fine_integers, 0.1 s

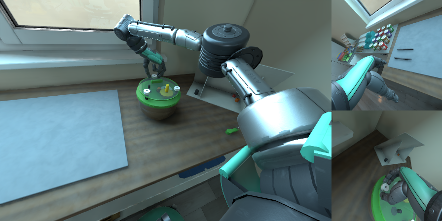R 623 -333 155, 0 -5 -100, -30 -95 4, 30, tips 15 24 124, 24 70 125, 6 70 125, -10 41 60, -22 40 54. L 389 429 212, 0 0 -100, -86 -51 0, 96, tips 15 12 123, 21 -106 124, 4 -106 125, -13 -107 122, -28 -104 102. Base. Head -35 35. Camera 161 -50 448, 54 -47 -70, -56 -82 12
62251,-33270,15533,30607,-4686,54,3026,1454,2449,12399,2359,6971,12538,569,6980,12512,-1013,4115,6027,-2204,4002,5448,38927,42883,21186,27219,-15602,21,9600,1508,1201,12308,2107,-10567,12423,401,-10621,12530,-1251,-10690,12154,-2811,-10440,10220,0,0,0,-6046,6096

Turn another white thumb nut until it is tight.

62303,-33262,15791,30972,430,164,3040,1444,2360,12395,2357,6987,12537,669,6980,12512,-1013,4015,6527,-2104,3902,5948,38883,42849,21218,27223,-15605,26,9600,1508,1201,12308,2107,-10567,12423,401,-10620,12530,-1251,-10690,12154,-2811,-10439,10220,1,-2,-1,-6050,6092
